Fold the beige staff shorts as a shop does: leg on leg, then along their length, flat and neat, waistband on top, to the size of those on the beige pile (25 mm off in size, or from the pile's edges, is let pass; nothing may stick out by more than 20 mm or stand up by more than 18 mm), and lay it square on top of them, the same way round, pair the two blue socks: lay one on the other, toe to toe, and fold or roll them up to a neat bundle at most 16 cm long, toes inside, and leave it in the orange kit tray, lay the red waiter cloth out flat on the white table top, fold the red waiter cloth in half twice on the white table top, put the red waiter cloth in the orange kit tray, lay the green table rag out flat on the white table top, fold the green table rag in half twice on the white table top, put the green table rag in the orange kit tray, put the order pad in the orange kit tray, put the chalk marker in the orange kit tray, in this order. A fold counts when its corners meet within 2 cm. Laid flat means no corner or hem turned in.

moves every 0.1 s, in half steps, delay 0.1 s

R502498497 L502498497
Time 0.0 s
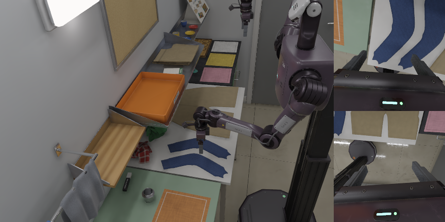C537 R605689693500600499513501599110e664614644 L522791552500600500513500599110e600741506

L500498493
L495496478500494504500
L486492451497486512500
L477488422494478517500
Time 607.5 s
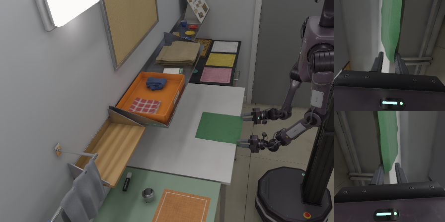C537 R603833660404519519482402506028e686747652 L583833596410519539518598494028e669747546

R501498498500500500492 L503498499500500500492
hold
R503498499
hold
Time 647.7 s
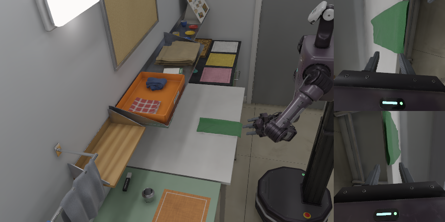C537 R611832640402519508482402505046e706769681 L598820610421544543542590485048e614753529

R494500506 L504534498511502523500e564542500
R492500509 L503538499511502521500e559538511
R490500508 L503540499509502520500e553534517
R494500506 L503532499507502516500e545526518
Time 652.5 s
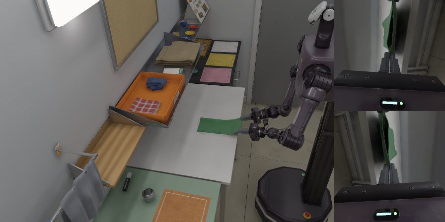C537 R597822644403525508476403507003e701766689 L588822615416525548524597492003e634764523

R494446501498500492500 L493446503498500492500e474476477
R492446502496500491500 L493446503498500492500
R492446502496500491500 L494448501498500492500
R494446501498498492500e493484526 L494446501498500492500
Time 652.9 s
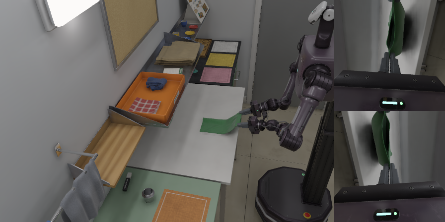C537 R595810644405532508469405509003e702763695 L586810616417531547530595490003e629759517

R497446501498500492500e491484525 L494446501498500492500
R497446501496500491500 L494446501496500491500
R494446501496500491500 L496448500497500489500
R496450502496500491500 L499450502499500490500
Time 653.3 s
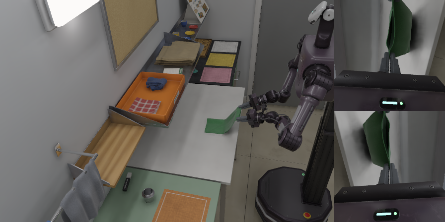C537 R594798645408538507463408511003e701760700 L585799616420538546537592488003e626754513

R497456501498500492500 L497454501498500492500
R498462499497500493500 L499462502497500493500
R500470500499500494500 L499470502499500494500
R500480500500500496500 L500480500e487490499
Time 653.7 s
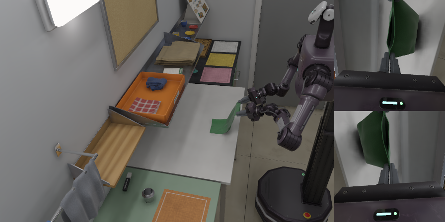C537 R592789645410544506457411513003e700758703 L584789616423544546543589487003e623751510

R500488500499500497500 L500488500499500497500e488492500
L500494500
R503496499
hold
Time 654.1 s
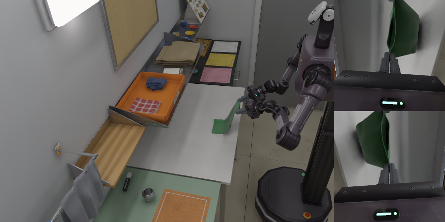C537 R592786645412546505455412513003e699758703 L583786616424546545545588486003e622750510

hold
hold
R501496498 L503494499
R501484498e498484499 L503482499e500484500
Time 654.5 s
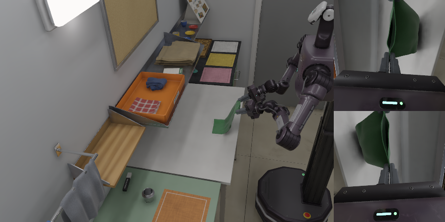C537 R592786645411546505455412513003e699758703 L583786616424546545545588486003e622749510

R503466499e497466501 L503468499e500466500
R503454499e497458501 L503456499e499458502
R503450499e497460501 L504450500e497458501
R503452499e497460501 L503450499e497458501
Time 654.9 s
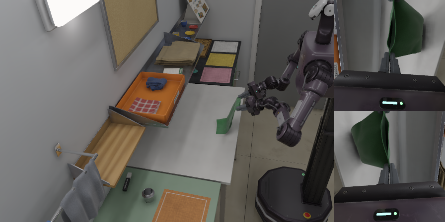C537 R592778645411546505455412513003e699752703 L583778616424546545545588486003e622744510

R502458501e498460499 L503458499e500460500
R503462499e498460499 L503462499e500460500
R503460499e498460499 L503460499e500460500
R503460499e498460499 L503460499e500460500
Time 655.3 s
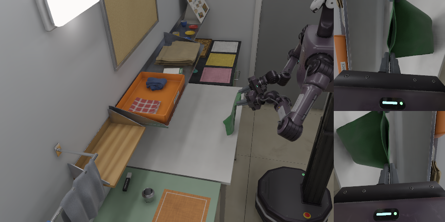C537 R592768645411546505455412513003e699743704 L583769616424546545545588486003e622735510

R503460499e498460499 L503462499e500460500
R503462499e498460499 L503462499e500460500
R501468498e498460499 L503468499e500460500
R501482498e498472499 L503482499e499472502
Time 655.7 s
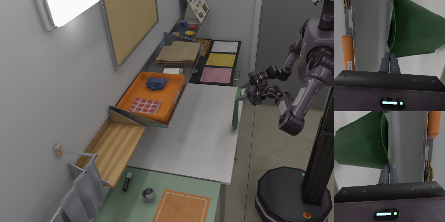C537 R592760645411546505455412513003e699734703 L583760616424546545545588486003e622726510

hold
hold
hold
hold
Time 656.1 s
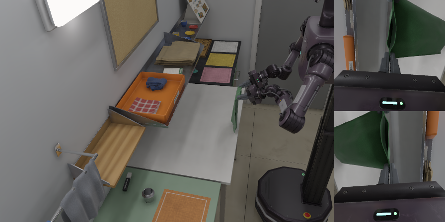C537 R592759645411546505455412513003e699731703 L583759616424546545545588486003e622723510

hold
hold
hold
hold
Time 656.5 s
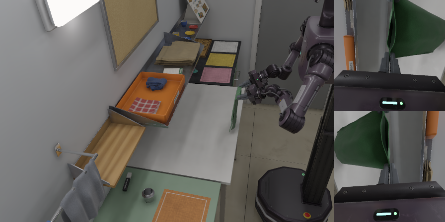C537 R592759645411546505455412513003e699731703 L583759616423546545545588486003e622723510

hold
hold
hold
hold
